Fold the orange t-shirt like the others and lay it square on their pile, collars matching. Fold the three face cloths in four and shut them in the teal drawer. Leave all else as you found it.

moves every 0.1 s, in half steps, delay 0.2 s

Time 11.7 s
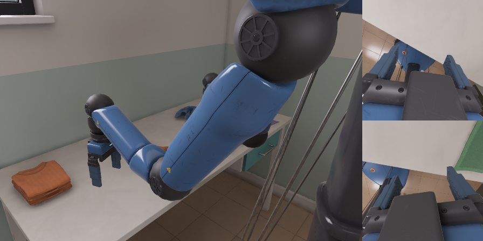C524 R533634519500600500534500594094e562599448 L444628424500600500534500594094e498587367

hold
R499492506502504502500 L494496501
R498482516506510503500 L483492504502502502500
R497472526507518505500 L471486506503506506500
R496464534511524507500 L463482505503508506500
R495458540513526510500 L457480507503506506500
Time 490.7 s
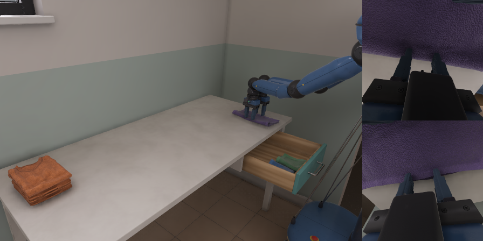C524 R635670665501600500435500576042e704606626 L614670648500600500565500424042e651598578

R500500500 L500508498
R500502500500500500494 L500504500500500500495
R500504500
R500504500 L500506498
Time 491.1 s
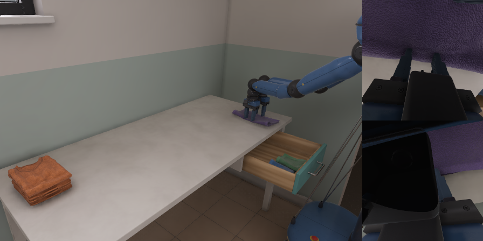C524 R635670665500600500435500576042e704606626 L614671648500600500565500424042e651598579

R500504500
R500504500
R500504500 L502506498
R500504500500500500497 L502508498498500500496
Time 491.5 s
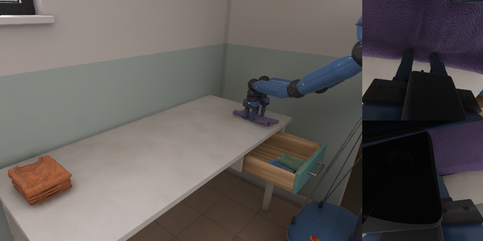C524 R635671665500600500435500576036e704606626 L614672648500600501565501424037e651598579

R500504500500500500497
L500508498
R500504500
R500506500500500500495 L500508498500500500495
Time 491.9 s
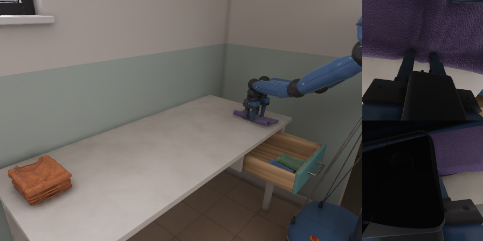C524 R635671665500600500435500576034e704606626 L614672648500600500565500424033e651597579

L500506498
R500506500
L500508498
hold
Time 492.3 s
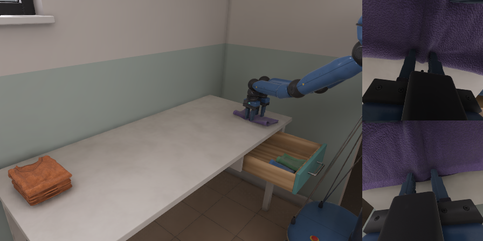C524 R635672665500600500435500576033e704606626 L614672648500600501565501424029e651598579

hold
R500508500500500500495 L500508498498500500496
hold
hold
R500506500 L500506498
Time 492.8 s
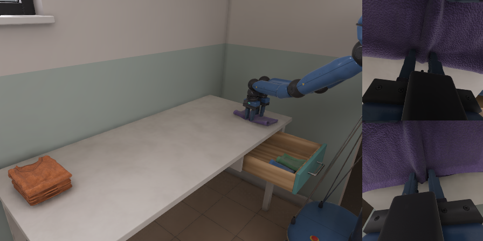C524 R635672665500600500435500576025e704606626 L614672648499600500565501424029e651597579

R500506500500500498496 L500506498500500498495
L500508498
R502508500500500500495 L500508498498500500495
hold
